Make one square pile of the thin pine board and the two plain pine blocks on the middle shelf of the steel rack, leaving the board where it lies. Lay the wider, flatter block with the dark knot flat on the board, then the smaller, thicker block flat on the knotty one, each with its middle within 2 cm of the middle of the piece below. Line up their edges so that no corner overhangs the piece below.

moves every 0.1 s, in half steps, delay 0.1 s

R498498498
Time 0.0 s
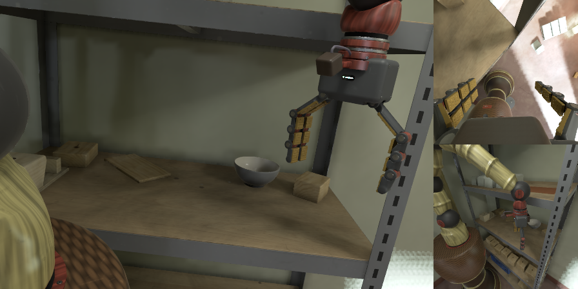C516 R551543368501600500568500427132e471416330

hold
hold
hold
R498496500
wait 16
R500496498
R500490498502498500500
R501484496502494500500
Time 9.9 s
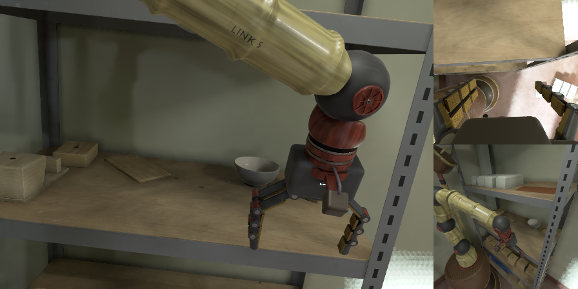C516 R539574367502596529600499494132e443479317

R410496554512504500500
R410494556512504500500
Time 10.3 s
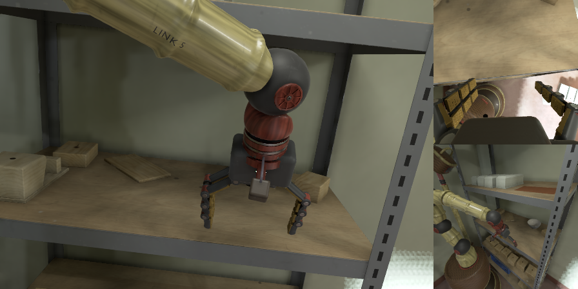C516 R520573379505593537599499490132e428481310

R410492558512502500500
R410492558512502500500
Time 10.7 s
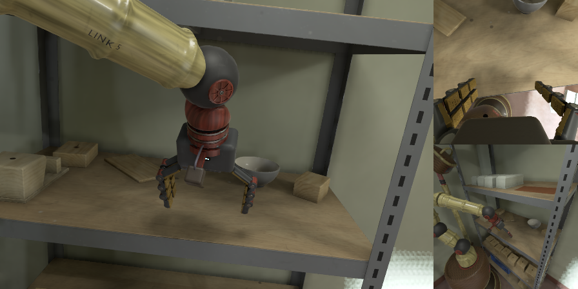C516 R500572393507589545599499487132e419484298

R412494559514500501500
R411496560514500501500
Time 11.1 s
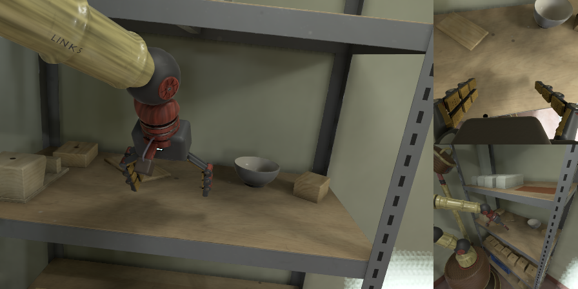C516 R481572406509585553599499486132e422486285

R420508568518500499500
R427514574523500498500
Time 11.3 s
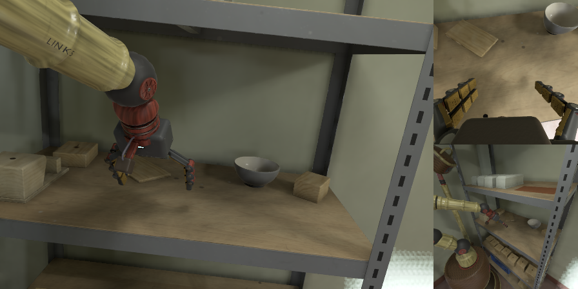C516 R472572414510581557599499485132e428486282

R445520585525500499500
R464520595527500499500
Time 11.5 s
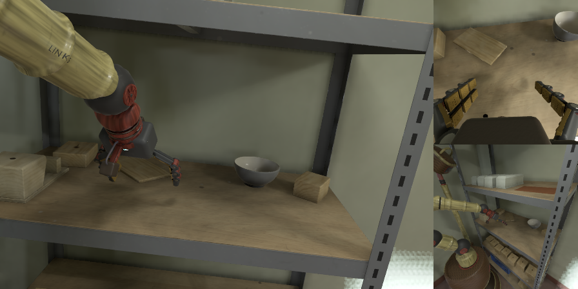C516 R465574422511576564599499484132e434486282

R478510604527500497500
R488496608527498497500
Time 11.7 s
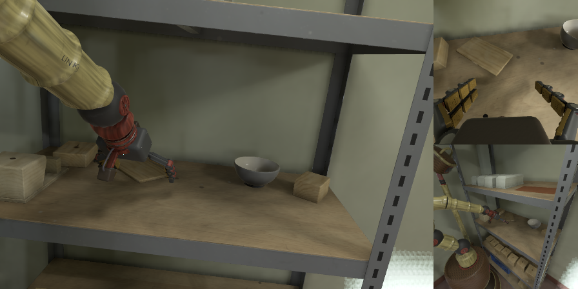C516 R462577433512570570599499483132e438484289

R490484606525496497500
R488478604525496497500
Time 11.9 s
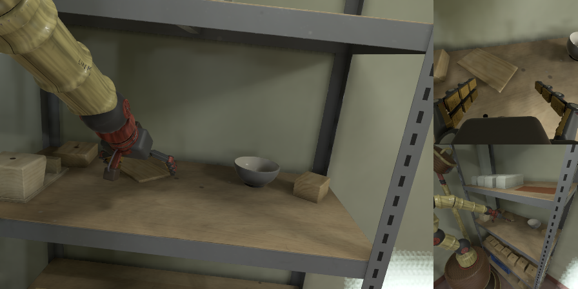C516 R462576445513564576599500484132e441484299

R485470601525496497500
R481464602525496497500
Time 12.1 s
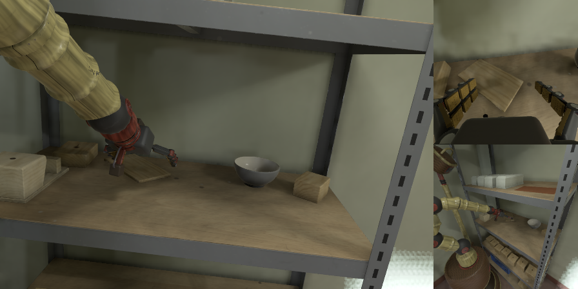C516 R460574456513557581599500485132e442490304

R471460598523496498500
R459456586521498498500
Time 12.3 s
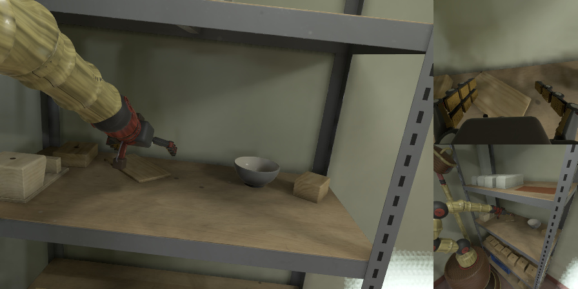C516 R458570468512550586599500486132e443499309

R437454555517506497500
R421456520511512498500
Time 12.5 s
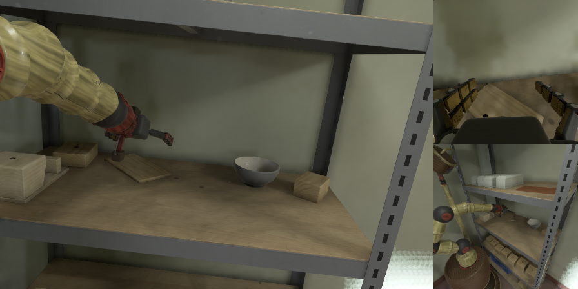C516 R452566477513545588599500486132e443509313

R424462492504514499500
R441476481498512500500
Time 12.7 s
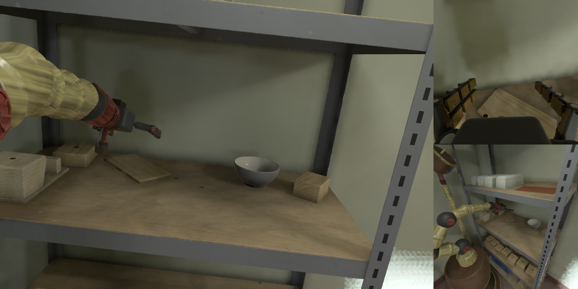C516 R443562478518543589598500480132e443519313

R468492486498508502500
R491496494
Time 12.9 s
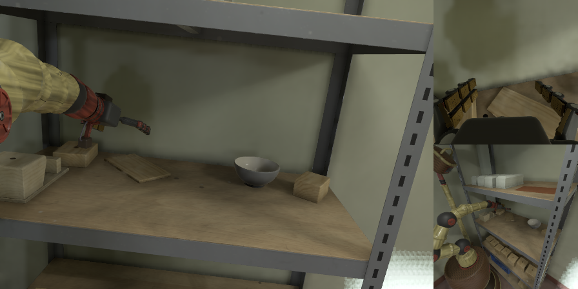C516 R438560476522544587597500476132e444520314

hold
hold
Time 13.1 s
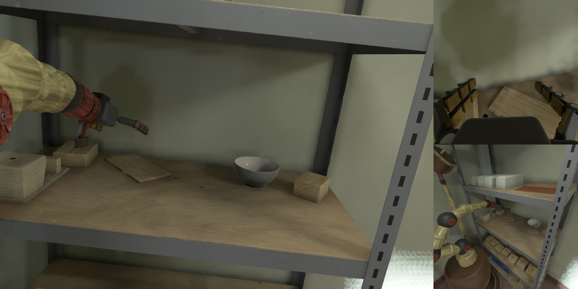C516 R437560476522544587597500475132e444520314

hold
hold
R503496496
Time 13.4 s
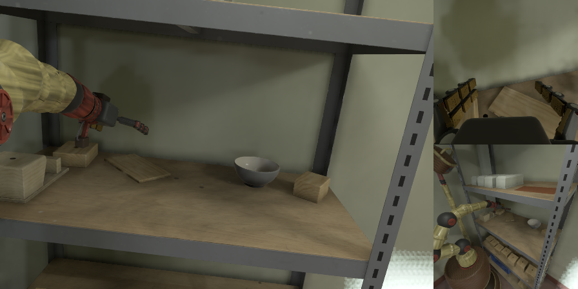C516 R437560476522544587597500476132e444520314

hold
hold
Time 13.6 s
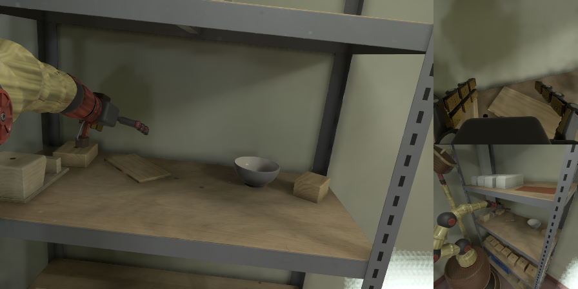C516 R438560476522544587597500476132e444520314

R500496498
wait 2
R480496490494500501500
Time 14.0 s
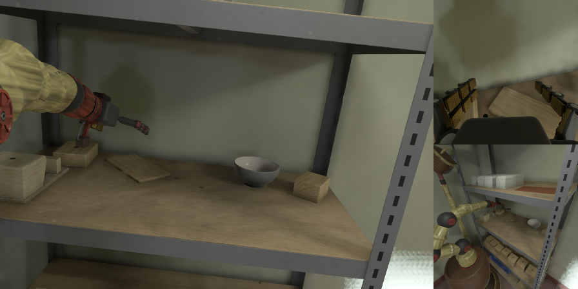C516 R438560476522544587597500476132e444520314

R458496484485502501500
R437498478481500505500
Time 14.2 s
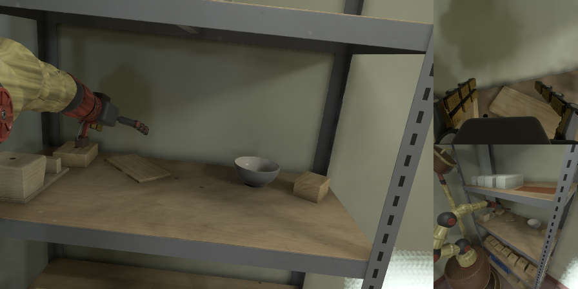C516 R436560475522545586597500476132e444519314

R424504471477496506500
R422506471477488506500
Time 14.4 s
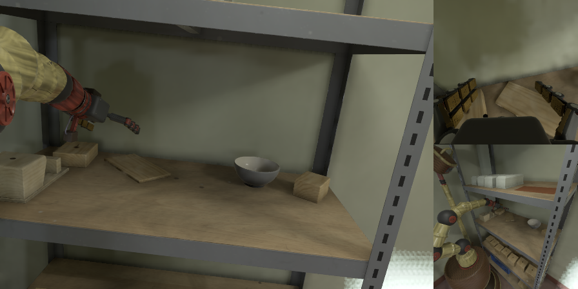C516 R430560473521552583597500475132e443516316

R426508472479480504500
R437510478481474505500
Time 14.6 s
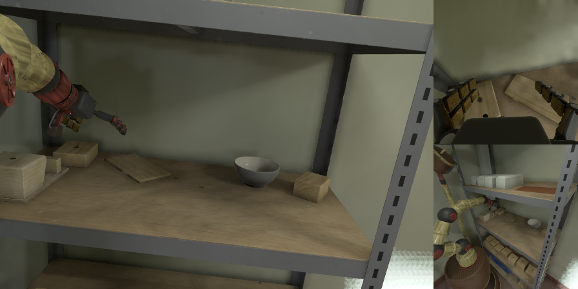C516 R421562470517559579598499479132e443512317

R446512482485474503500
R455510491489474502500
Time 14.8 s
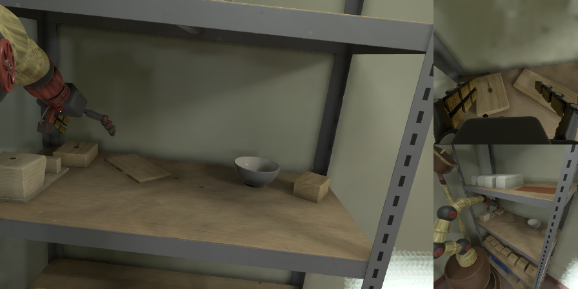C516 R414563468510565575599499488132e443509318

R460510496491474502500
R469508504494478501500
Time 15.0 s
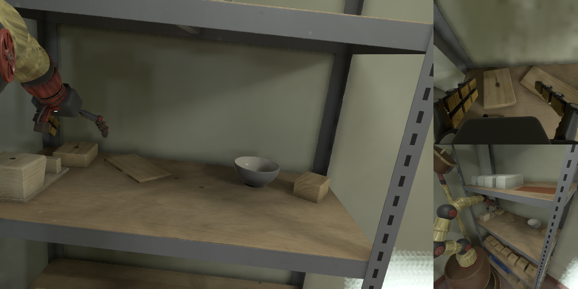C516 R408565467502568573600499498132e442507319

R478504508496484501500
R489502504
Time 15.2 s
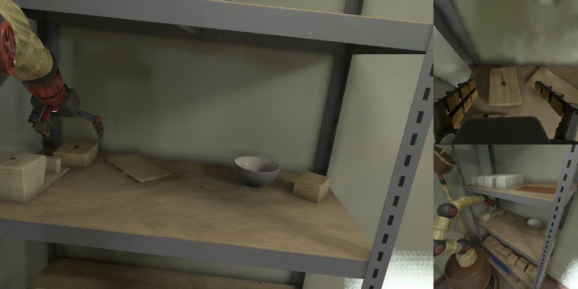C516 R405566468496570571600499506132e442506320

hold
hold
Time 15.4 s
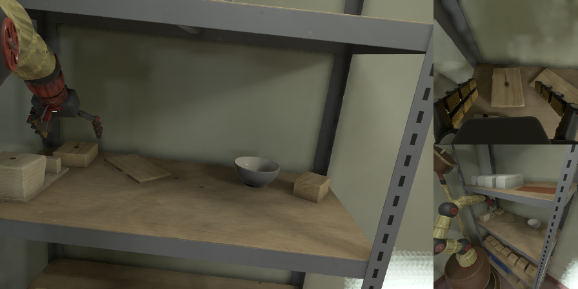C516 R403567469493571570600500509132e441505322

hold
R500516510
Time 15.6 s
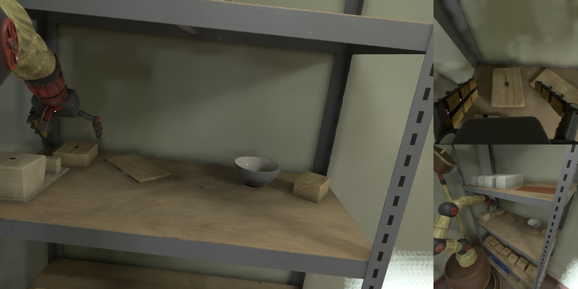C516 R403566469493571570600500510132e441505322

R502536523500502500480
R501544529
